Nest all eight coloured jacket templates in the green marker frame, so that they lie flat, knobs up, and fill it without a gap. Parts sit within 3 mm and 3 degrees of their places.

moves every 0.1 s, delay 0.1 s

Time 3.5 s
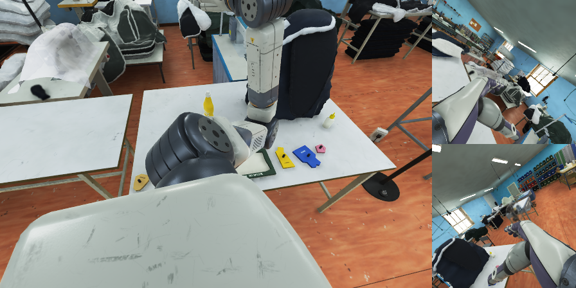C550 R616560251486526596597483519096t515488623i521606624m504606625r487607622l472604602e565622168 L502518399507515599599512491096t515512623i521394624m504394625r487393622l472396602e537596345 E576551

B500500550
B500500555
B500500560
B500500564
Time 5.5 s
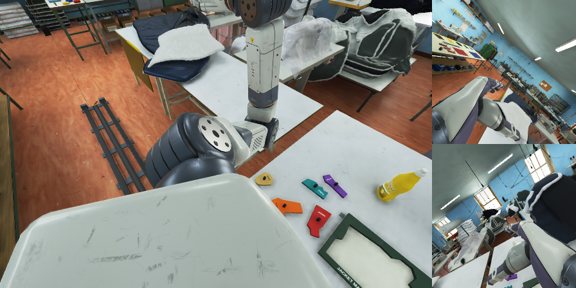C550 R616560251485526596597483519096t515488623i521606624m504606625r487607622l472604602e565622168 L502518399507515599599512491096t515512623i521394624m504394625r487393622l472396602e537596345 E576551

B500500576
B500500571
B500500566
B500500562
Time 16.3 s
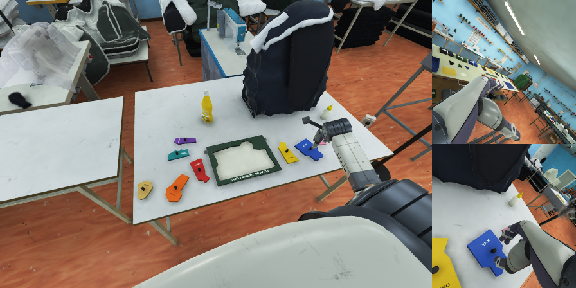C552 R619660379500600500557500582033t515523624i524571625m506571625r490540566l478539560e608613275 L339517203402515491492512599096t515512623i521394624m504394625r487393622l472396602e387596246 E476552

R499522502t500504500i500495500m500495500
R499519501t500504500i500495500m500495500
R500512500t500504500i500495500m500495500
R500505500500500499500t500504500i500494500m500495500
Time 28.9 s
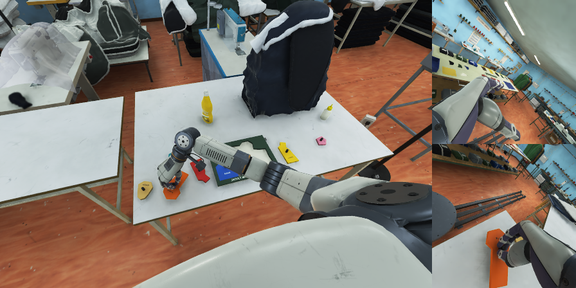C552 R461661328500600500421500438002t516538624i524553625m506555625r490541558l479540553e551617310 L339517203402515491492512599096t515512623i521394624m504394625r487393622l472396602e387596246 E476552

R501494500l500501499
Rr500501499
Rr500501499
hold
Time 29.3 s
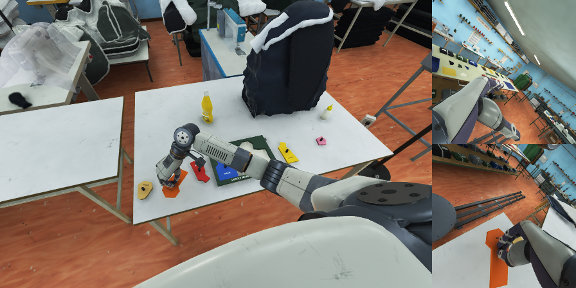C552 R461657327500600500421500439001t516538624i524553625m507555625r490542556l478541551e551617311 L339517204402515491492512599096t515512623i521394624m504394625r487393622l472396602e387596246 E476552

R500500500500501500500t500511496i498495498m499494497
R503499502500504500500t500509497i498496499
R508499504500508500500t500507498i499497499m499495498
R517498508500516500500t500506498i499497499m500496498
R524497511500525500500t500505498
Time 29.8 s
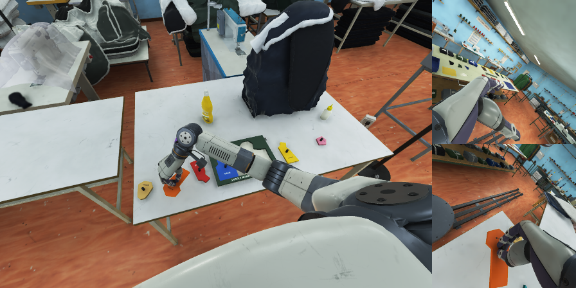C552 R463657329500600500417500445001t516538624i524553625m506555625r490543556l478541551e553617311 L339517203402515491492512599096t515512623i521394624m504394625r487393622l472396602e387596246 E476552

R532496515501534500500r500500501
R536496517501539500500i499498499e542511473
R539496518501543500500l501500501
R537496517500544500500t500505499m500497499r500500501
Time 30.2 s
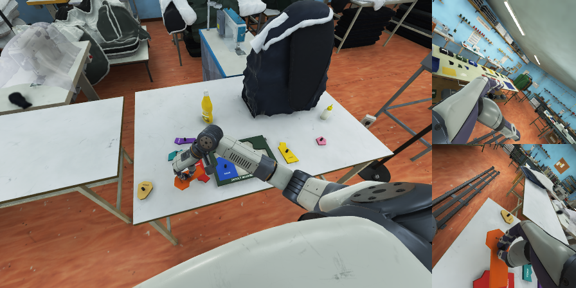C552 R476655335500600501401500488002t516537624i524553625m506555625r490543557l478541551e568620304 L339517203402515491492512599096t515512623i521394624m504394625r487393622l472396602e387596246 E476552

R536497517500545500500
R536498517501544500500l500499501
R543499521501544499500r500500501e513510463
R551499524500544499500e509509464
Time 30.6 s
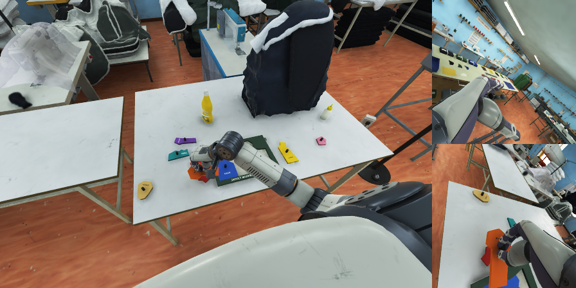C552 R490654342500600501412500547003t515537624i524554625m507555625r490542557l478541552e579624291 L339517203402515491493512599096t515512623i521394624m504394625r487393622l472396602e387596246 E476552

R554502525500544499500
R552504525500544499500
R547506523500544499500
R544508521500545499500
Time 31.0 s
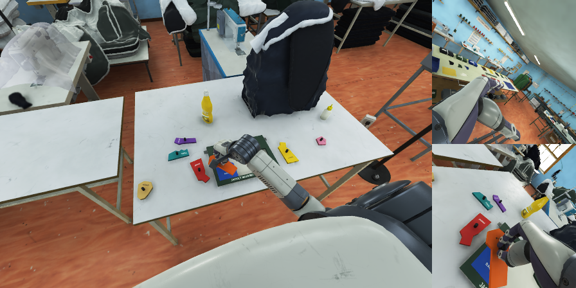C552 R511655352501600501454500589003t515537624i524554625m507555625r490542558l478540553e582627277 L339517203402515491492512599096t515512623i521394624m504394625r487393622l472396602e387596246 E476552

R538509518500542498500
R532510515500537498500
R523512512500527499500
R515515508500517499500i500499500m499496498
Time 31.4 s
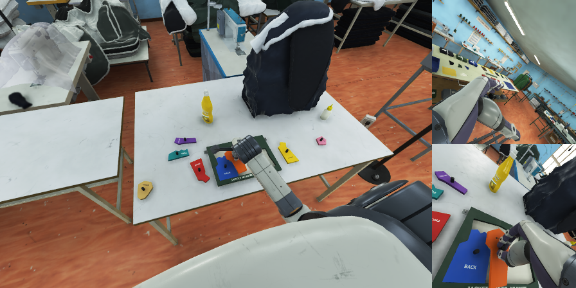C552 R526658359502600500507500600003t515537624i524554625m507555625r490542558l478540553e573631270 L339517204402515491492512599096t515512623i521394624m504394625r487393622l472396602e387596246 E476552

R509516505
R504514502
R502509500499500500500
hold
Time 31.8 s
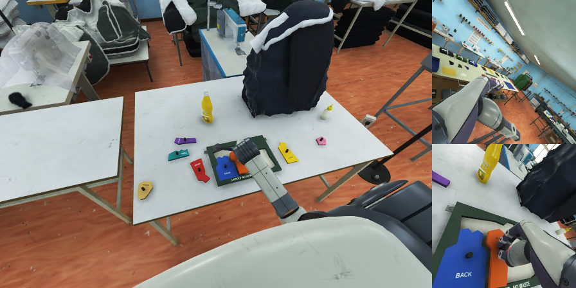C552 R530664361503600500517500599002t516537624i524554626m506555625r490542558l478540553e570632269 L339517203402515491492512599096t515512623i521394624m504394625r487393622l472396602e387596246 E476552

R499500500500500500500
R499500500
hold
R499500500500499501500
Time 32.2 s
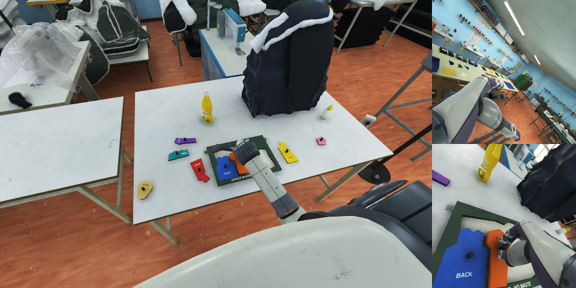C552 R530664361503600500517500599002t516537624i524554626m506555625r490542558l478540553e570632269 L339517203402515491492512599096t515512623i521394624m504394625r487393622l472396602e387596246 E476552

R499501501501496503500
R500501502502495503500
R500502501
R500503500
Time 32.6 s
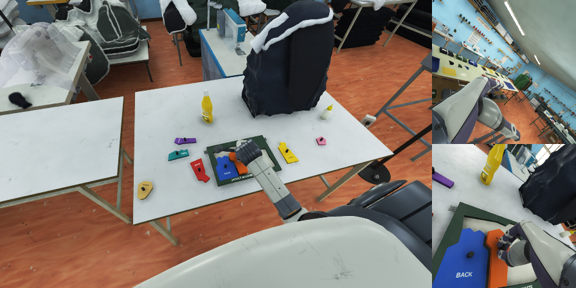C552 R529665361500600501512499599002t516537624i524554626m506555625r490542558l478540553e572632268 L339517204402515491492512599096t515512623i521394624m504394625r487393622l472396602e387596246 E476552

R499505499
R500506500
R500505500
R499503499
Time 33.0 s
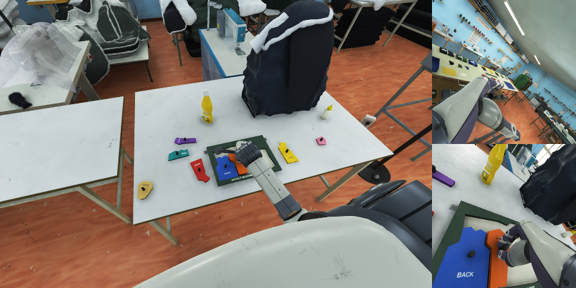C552 R529667361500600501512499599002t516537624i524554626m506555625r490542558l478540553e572632267 L339517204402515491492512599096t515512623i521394624m504394625r487393622l472396602e387596246 E476552

R498501498
R497500498
R497500498
R497501498
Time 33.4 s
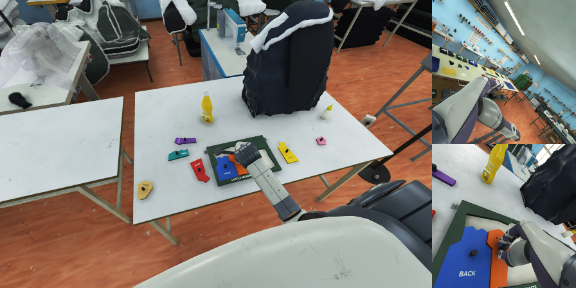C552 R528667360499600501512499599002t516537624i524554626m506555625r490542558l478540553e572632267 L339517204402515491492512599096t515512623i521394624m504394625r487393622l472396602e387596246 E476552

R499501498
R500502498
R500502499
hold
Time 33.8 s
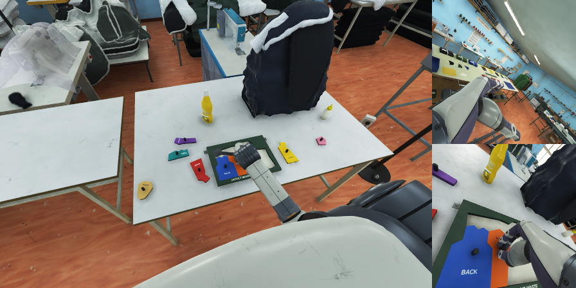C552 R528668360499600501512499599002t516537624i524554626m506555625r490542558l478540553e572632266 L339517203402515491492512599096t515512623i521394624m504394625r487393622l472396602e387596246 E476552

R500501500
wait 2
Rt500502499m500498499
R500500500t499500500i500501500m500499500
R500499500t500498500i500502500m500502500
R500498500t500496500i500505500m500504500
R500494500t500489500i500512500m500511500r500500502l500500502
R499489500t500486500i500516500m500517500r500500503l500499504
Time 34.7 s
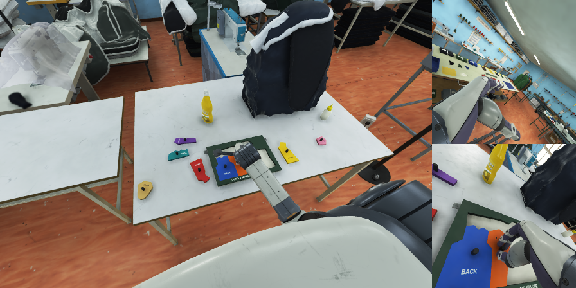C552 R528667360499600501512499599008t515534624i524557626m506558625r490542558l478540553e572632266 L339517204402515491492512599096t515512623i521394624m504394625r487393622l472396602e387596246 E476552

R496479500m500512500r500498506
R490472498500501500500l501499504
R472473494499505500500m501501500e485501516
R455481489499509500500r500500502e482500526
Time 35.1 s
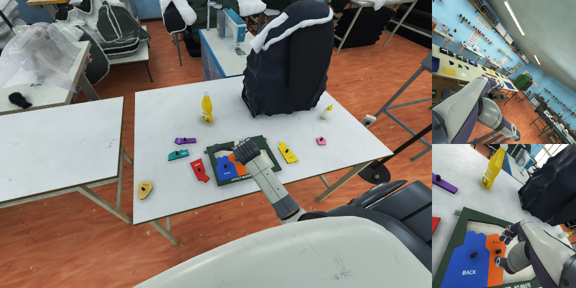C552 R525659359499600501513499599035t515522624i524572626m506572625r490541564l479539558e570632268 L339517204402515491492512599096t515512623i521394624m504394625r487393622l472396602e387596246 E476552

R443488487499511500500l500500501e480498534
R440495486499511500500l500500501e474496534
R440501486499511500500e464496527
R443505486499510500500e455498514
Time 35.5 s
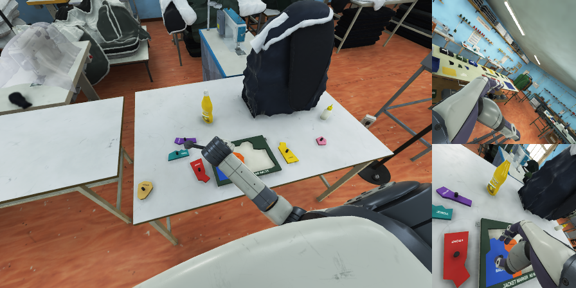C552 R503655354499600500528500596036t515521624i524572626m507572625r490541566l479539559e562632279 L339517204402515491492512599096t515512623i521394624m504394625r487393622l472396602e387596246 E476552

R452509488500509500500
R462512491500507500500
R478513495500504500500
R490512498
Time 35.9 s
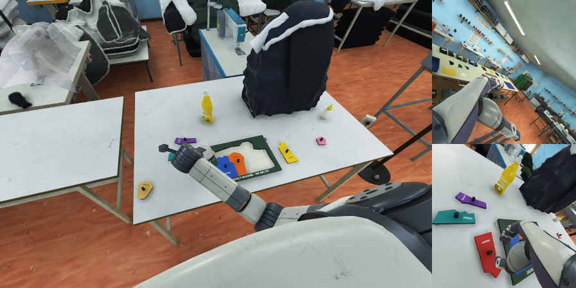C552 R486658349500600500539500592036t515521624i524572626m507572625r490541566l479539559e546631282 L339517204402515491492512599096t515512623i521394624m504394625r487393622l472396602e387596246 E476552

R498507500
hold
hold
hold
R500506500t500505500i500494500m500495500
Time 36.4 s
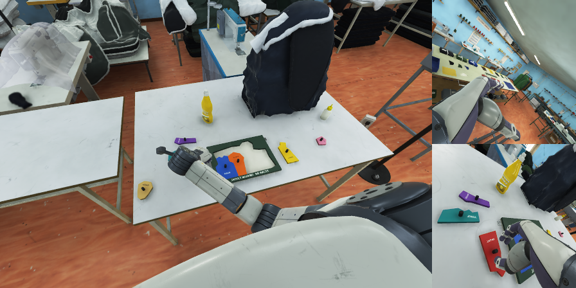C552 R484661349500600500539500592036t515521624i524572626m507572625r490541566l479539559e543631281 L339517203402515491492512599096t515512623i521394624m504394625r487393622l472396602e387596246 E476552

R500512501
R500518501i500494500m500495500
R499519501t500504500i500494500m500495500
R500516500t500504500i500494500m500495500
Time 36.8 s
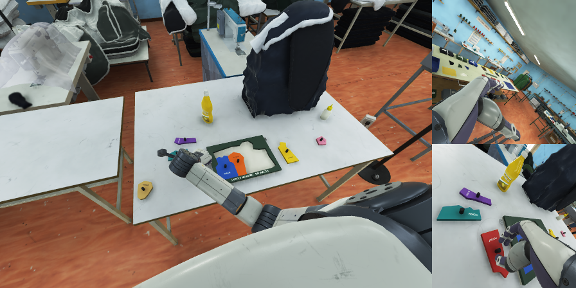C552 R484666350500600500539500592025t515526624i524566626m507567625r490541566l479539559e544631281 L339517204402515491492512599096t515512623i521394624m504394625r487393622l472396602e387596246 E476552

R500511499i500494500m500495500
Rt500504500i500494500m500495500
R500502500t500504500i500494500m500495500
Rt500504500i500493500m500494500
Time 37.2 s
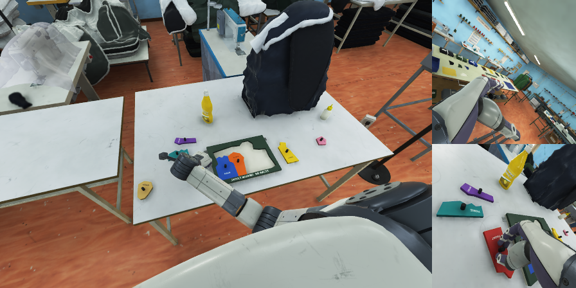C552 R484670349500600500539500592014t516530624i524558626m507561626r490541566l479539559e544631280 L339517204402515491492512599096t515512623i521394624m504394625r487393622l472396602e387596246 E476552

Rt499504500i500493500m500494500
Rt499500500m500494500
Rm500494500
Rt500506498i499496498m500498498
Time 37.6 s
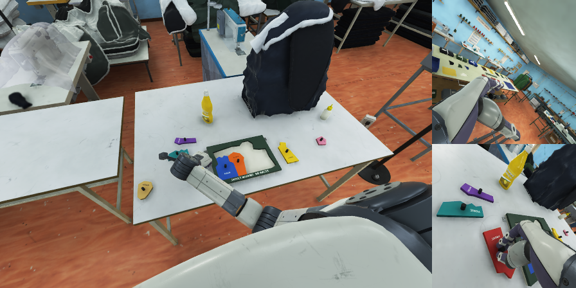C552 R484670350500600500539500592005t515532625i524552626m507554626r490541566l479539559e544631280 L339517204402515491492512599096t515512623i521394624m504394625r487393622l472396602e387596246 E476552

Rt501513496i498494497m499498497r500500497l500500498
Rt502517495i498494497m499497497l501500497
Rt502514496
Rt502508498i499496499m500496498r499500497l501501497
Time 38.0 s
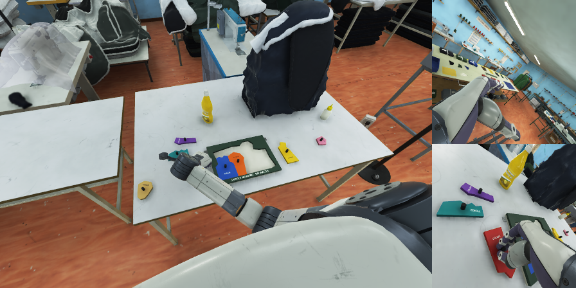C552 R484670349500600500539500592001t515536624i524549625m506554625r491541563l479539557e544631280 L339517204402515491492512599096t515512623i521394624m504394625r487393622l472396602e387596246 E476552

R500498500t501507498
R500493500m500495498r500500497l500500498
R500487500r500501497l500500498
R500478500
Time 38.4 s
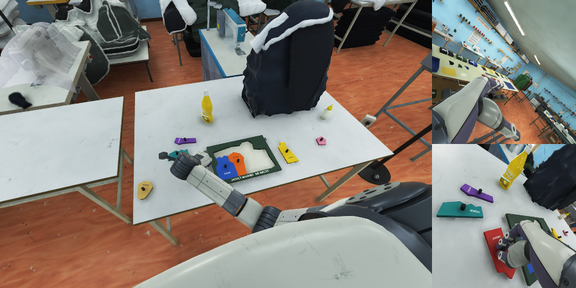C552 R484668349500600500539500592001t515536624i524549625m506554625r490541560l479540554e544631280 L339517204402515491492512599096t515512623i521394624m504394625r487393622l472396602e387596246 E476552

R500471500r500501497l500501498e497497508
R500473500t501509497i498496498l500501498e497497509
R500481500t501510497i498495498m500494497r500501498
R500491500t501512496l500501499
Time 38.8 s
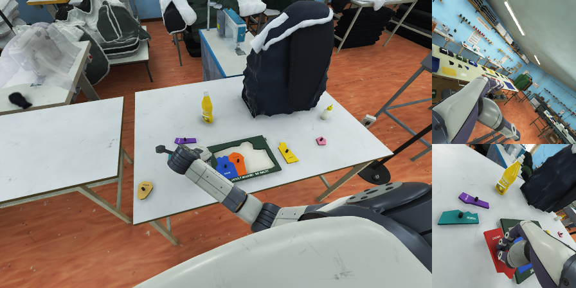C552 R484659349500600500539500592001t515536624i524549625m506554625r490542557l478541552e543631282 L339517203402515491492512599096t515512623i521394624m504394625r487393622l472396602e387596246 E476552

Rr499501499
Rt501513496i498493497m499492496
R500500500
hold
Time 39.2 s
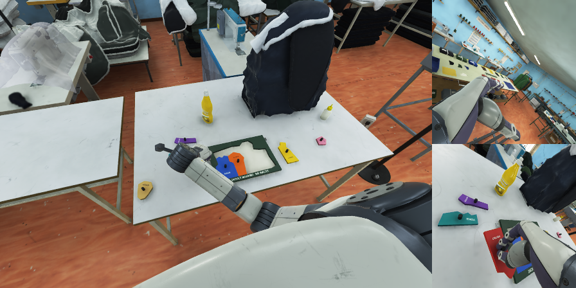C552 R484657349500600500539500592000t515536624i524549625m507554625r490543556l478542551e543630283 L339517204402515491492512599096t515512623i521394624m504394625r487393622l472396602e387596246 E476552

R501500500500498499500t501510497i498496499m499494498
R503499501500495499500t501508498m499495498
R508499502500488500500t501507498m500496498
R514498503500480501500t501506498i499496498m500496498e536501506
